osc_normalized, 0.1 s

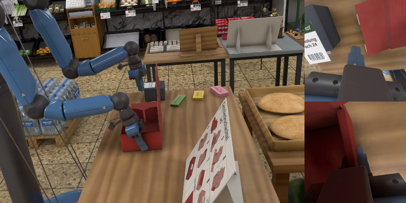R 550 -159 822, 32 1 -95, 3 -100 0, 13. L 509 273 908, 10 9 -99, -43 -89 -12, 0. Base. Camera 722 -1316 1538, -9 91 -41, 99 6 -10

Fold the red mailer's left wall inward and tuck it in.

[0.000, 0.000, 0.000, 0.000, 0.000, 0.000, 0.92, 0.026, 0.034, -0.097, 0.001, -0.017, 0.208, 1.00, 0.000, 0.000, 0.000]
